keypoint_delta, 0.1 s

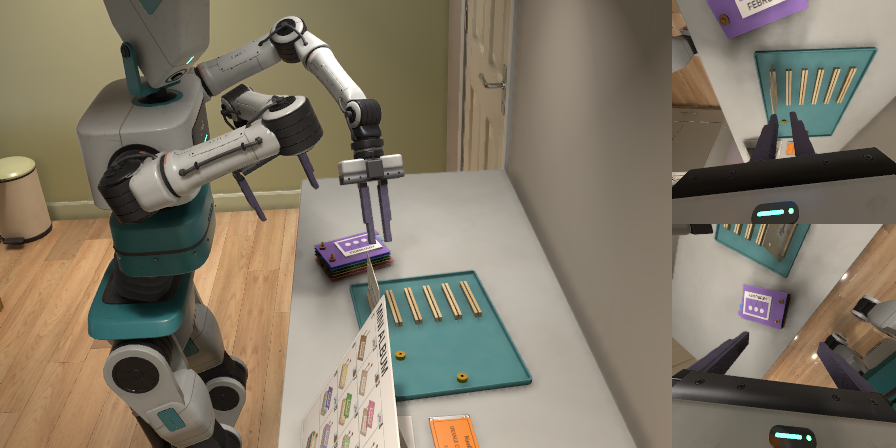R -152 749 1472, 29 95 15, -85 32 -41, 128. L 47 776 1328, 8 88 -47, 97 3 23, 22. Base. Camera 1761, -3 49 87, 100 6 0

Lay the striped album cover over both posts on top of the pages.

R501500500499501500498501500 L484506502494506510493508517 B500500500
